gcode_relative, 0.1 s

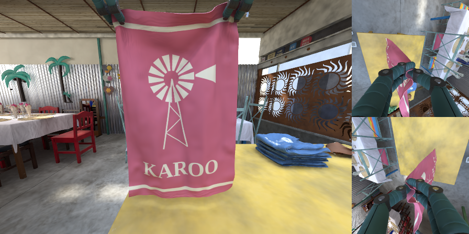R 462 -113 1265, 50 15 -85, -86 3 -50, 0, tips 0 -5 145, 12 2 147, -12 1 147. L 464 122 1258, 49 -13 -86, 87 3 49, 0, tips 0 2 144, 12 2 145, -12 -4 147. Base. Head 0 10. Camera 201 0 1099, 98 0 -17, 0 -100 0

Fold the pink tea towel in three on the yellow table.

G4 P0
